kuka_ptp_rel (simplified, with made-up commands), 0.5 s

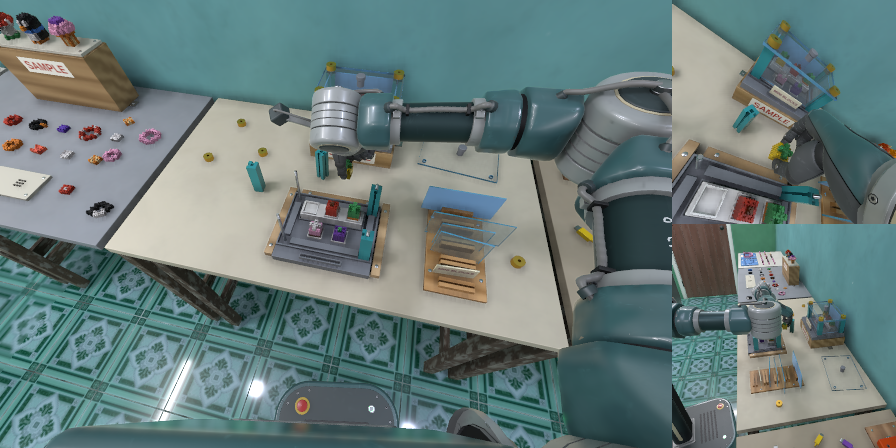R joints 92 26 -99 106 53 -89 102, 555 -5 99, 1 0 -100, 95 -32 0, 10, tips 15 29 124, 16 63 125, 7 45 62, -10 42 56, -22 42 51. Torso joints 612. Base. Head 2 57. Camera 124 0 540, 55 2 -84, 4 -100 0

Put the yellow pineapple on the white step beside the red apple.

PTP_REL {A1 -2.16, A2 -9.06, A3 -0.24, A4 4.36, A5 -1.22, A6 -4.05, A7 6.94}
GRIP(0.0)
SET_torso({t1 1.7})
